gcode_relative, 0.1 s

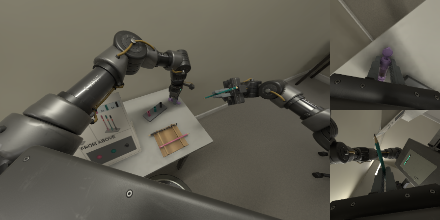R 497 -105 234, -55 82 15, -73 -38 -57, 6. L 623 74 15, -1 -2 -100, -98 18 0, 23. Base. Head 14 52. Camera 123 18 549, 60 15 -78, 25 -97 0

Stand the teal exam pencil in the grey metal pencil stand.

T1 G91 G1 X0.0 Y0.0 Z0.0 A0.0 B0.0 C0.0 S0.2
T2 G91 G1 X0.0 Y0.0 Z0.0 A0.0 B0.0 C0.0 S46.4
